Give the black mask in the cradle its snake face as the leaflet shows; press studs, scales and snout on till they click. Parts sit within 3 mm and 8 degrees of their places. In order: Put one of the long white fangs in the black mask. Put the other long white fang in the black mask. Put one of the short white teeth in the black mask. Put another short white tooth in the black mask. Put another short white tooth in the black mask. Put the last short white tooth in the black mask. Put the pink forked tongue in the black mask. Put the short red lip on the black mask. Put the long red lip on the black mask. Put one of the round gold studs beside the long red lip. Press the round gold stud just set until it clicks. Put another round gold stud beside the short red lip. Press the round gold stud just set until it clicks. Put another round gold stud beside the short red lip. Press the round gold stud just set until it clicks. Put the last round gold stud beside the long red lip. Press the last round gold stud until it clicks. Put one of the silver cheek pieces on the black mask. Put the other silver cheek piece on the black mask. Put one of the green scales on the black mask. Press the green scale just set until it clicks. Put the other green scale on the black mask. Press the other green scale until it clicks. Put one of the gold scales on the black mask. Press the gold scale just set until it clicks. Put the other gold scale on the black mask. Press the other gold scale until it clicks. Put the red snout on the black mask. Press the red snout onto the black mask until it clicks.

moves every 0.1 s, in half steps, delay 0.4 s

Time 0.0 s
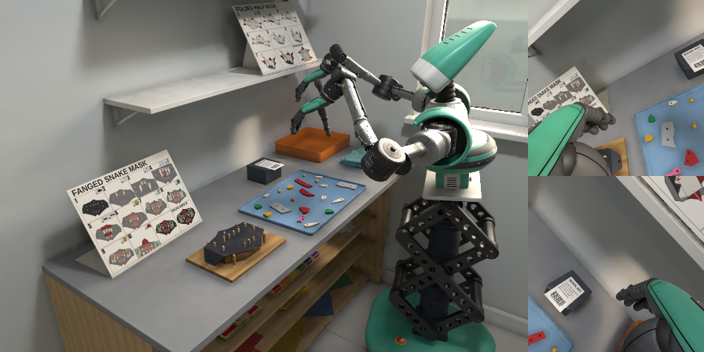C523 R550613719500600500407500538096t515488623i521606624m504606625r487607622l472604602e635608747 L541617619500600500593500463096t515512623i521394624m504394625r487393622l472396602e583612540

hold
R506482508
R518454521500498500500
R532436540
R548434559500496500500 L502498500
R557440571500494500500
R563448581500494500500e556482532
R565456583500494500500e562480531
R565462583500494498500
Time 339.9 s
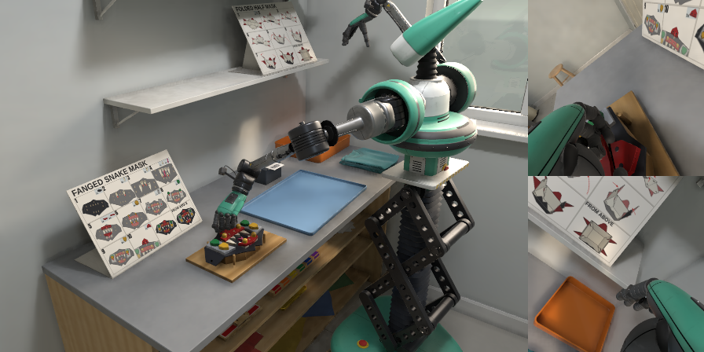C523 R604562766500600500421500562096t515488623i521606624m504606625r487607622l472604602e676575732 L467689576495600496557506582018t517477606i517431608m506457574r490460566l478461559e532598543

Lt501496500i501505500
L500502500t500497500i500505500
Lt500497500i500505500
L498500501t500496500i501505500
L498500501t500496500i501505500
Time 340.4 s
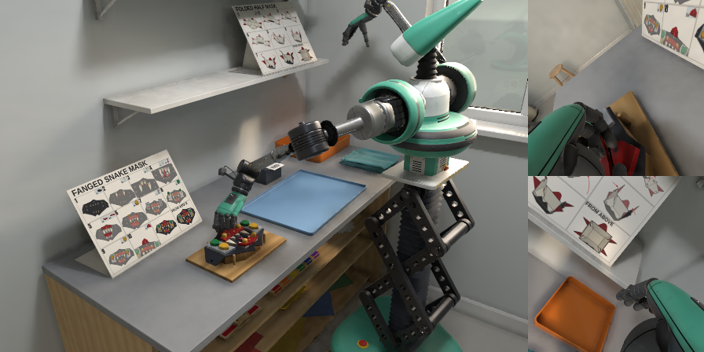C523 R604562766500600500421500562096t515488623i521606624m504606625r487607622l472604602e676575732 L466689576495600496557506582010t518473607i518438608m506457574r490460566l478461559e532598543

Lt500496500i501505500
L500504500t500496500i500504500
L500506500t500496500
L500510498t500496499
L500514498t500496500
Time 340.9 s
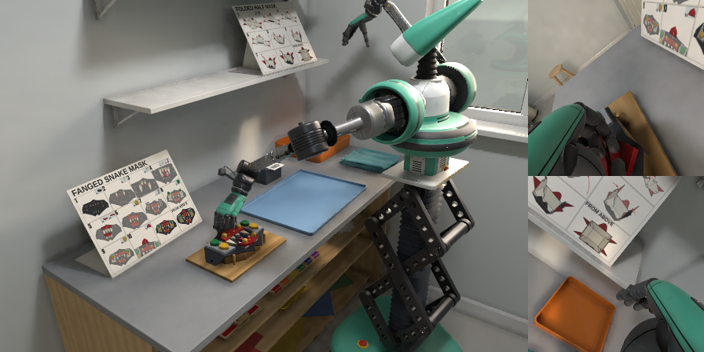C523 R604562766500600500421500562096t515488623i521606624m504606625r487607622l472604602e676575732 L466690576495600496557506582001t518467607i519446608m506457574r490460566l478461559e532599544

L500520498t500496500
L500524498500500500500
L500524498t500497501
Lt500497501
hold
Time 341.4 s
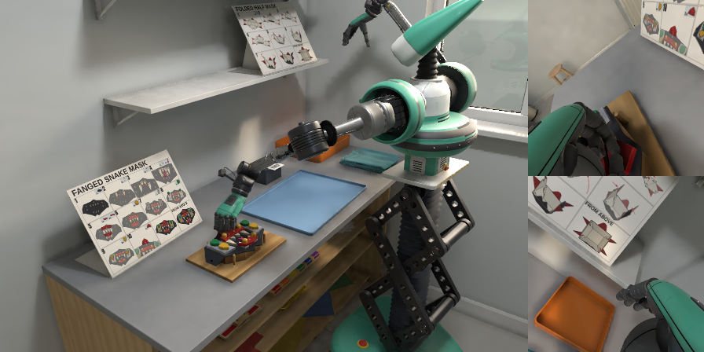C523 R604562766500600500421500562096t515488623i521606624m504606625r487607622l472604602e676575732 L466691576494600496557507582000t518462606i519448607m506457574r490460566l478461559e531599545

Lt500497501
L501518496t500504501i499494501
L501496496t500511502i498487500
L501466496t500519501i498480500
L500428498t499522501i497479500
L509410496t498517502i498484501
L536418486500500498500t498514509i498486510
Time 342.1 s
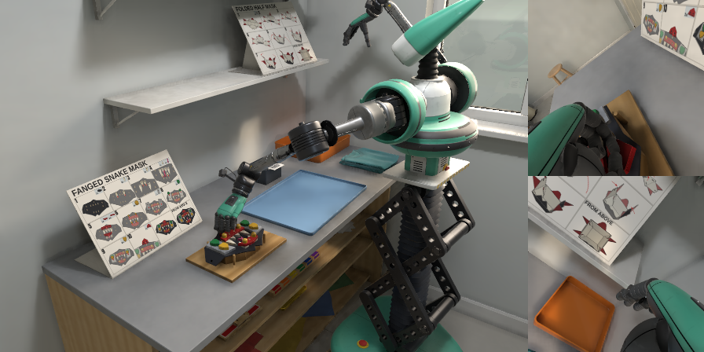C523 R605562766500600500421500562096t515488623i521606624m504606625r487607622l472604602e676575732 L466691576493600497557507582000t517459605i519447607m506457574r490460566l478461559e531599545

L563436476501500496500t499512514i499486518
L582458468503500497500t501515515i500488515
L591476464503500497500t502518509i500486507
L595484463501500494500t502516502i500489500e563486443
L595484465501500494500t498511499i500489498e568488448
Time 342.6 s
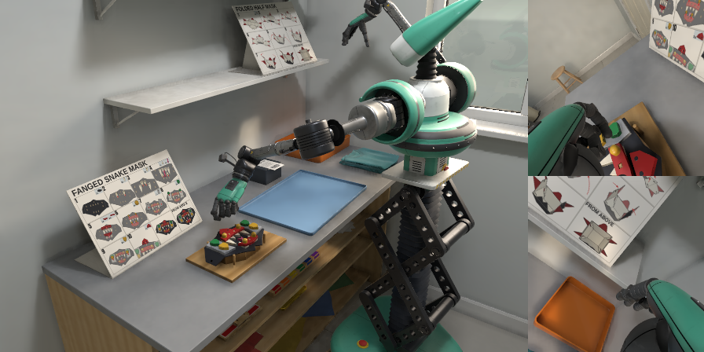C523 R604562766500600500421500562096t515488623i521606624m504606625r487607622l472604602e676575732 L469675575494600497557506582033t516486610i515420611m506456574r490460566l478461559e536595536

L592486466503500495500e571484453
L586488467503500495500t498503499e571486459
L570490473
L552492481501500496500
L528496488
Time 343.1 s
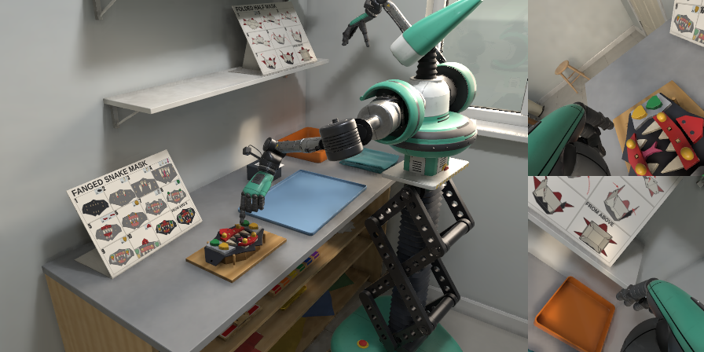C523 R604562766500600500421500562096t515488623i521606624m504606625r487607622l472604602e676575732 L492667566497600498557503582066t517510624i515399625m506456574r490460566l478461559e553590521

L509500496
hold
hold
hold
hold
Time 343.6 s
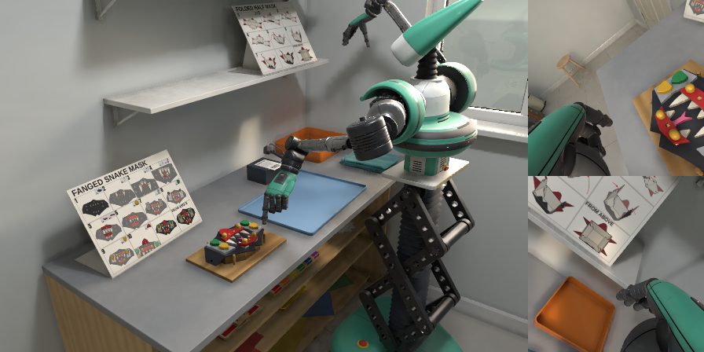C523 R604562766500600500421500562096t515488623i521606624m504606625r487607622l472604602e676575732 L508664560499600500558500582072t515512623i515394624m506456574r490460566l478461559e567587513

L500498500
hold
hold
hold
hold
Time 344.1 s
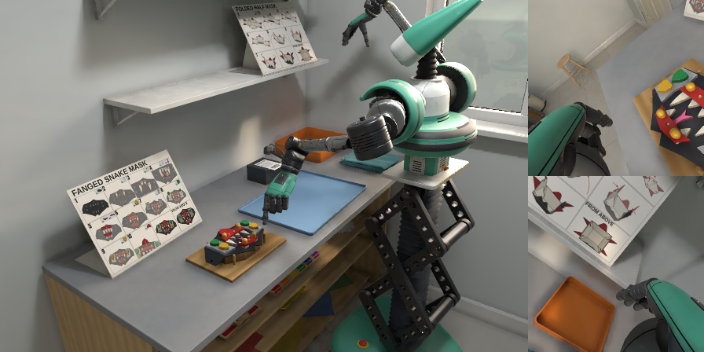C523 R604562766500600500421500562096t515488623i521606624m504606625r487607622l472604602e676575732 L508664560500600500557500582072t515512623i515394624m506456574r490460566l478461559e567587513

hold
hold
hold
hold
hold
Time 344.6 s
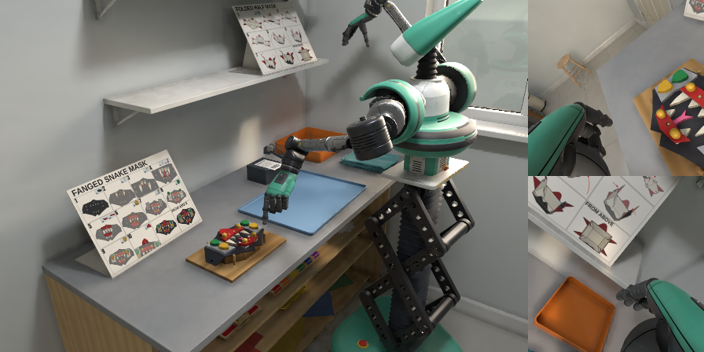C523 R604562766500600500421500562096t515488623i521606624m504606625r487607622l472604602e676575732 L508664560500600500557500582072t515512623i515394624m506456574r490460566l478461559e567587513

done
